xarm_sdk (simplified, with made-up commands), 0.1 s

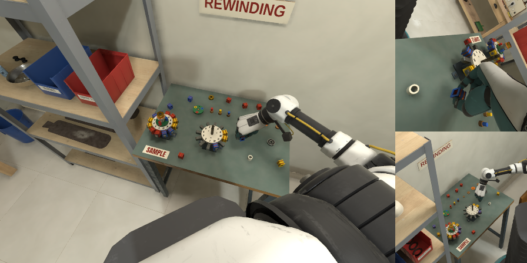R 355 -385 878, 17 -5 -98, 24 97 -1, 6, tips 15 32 124, 16 63 125, 7 44 65, -10 40 58, -21 40 52. Base. Head -25 55. Camera 56 -36 1529, 52 -23 -82, -42 -91 0
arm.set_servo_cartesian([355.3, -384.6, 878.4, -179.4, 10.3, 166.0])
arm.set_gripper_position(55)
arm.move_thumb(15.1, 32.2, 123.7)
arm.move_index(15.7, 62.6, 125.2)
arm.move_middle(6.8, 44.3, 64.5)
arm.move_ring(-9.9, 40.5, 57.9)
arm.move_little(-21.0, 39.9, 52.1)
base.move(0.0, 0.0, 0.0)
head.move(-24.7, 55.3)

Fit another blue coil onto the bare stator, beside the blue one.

arm.set_servo_cartesian([335.5, -343.6, 882.1, -180.1, 10.0, 183.4])
arm.set_gripper_position(0)
arm.move_thumb(17.1, 47.8, 118.4)
arm.move_index(18.2, 45.8, 119.4)
arm.move_middle(6.9, 45.3, 62.5)
arm.move_ring(-10.3, 40.9, 57.6)
arm.move_little(-21.0, 41.0, 51.1)
base.move(0.1, 0.0, 0.0)
head.move(-24.6, 55.3)
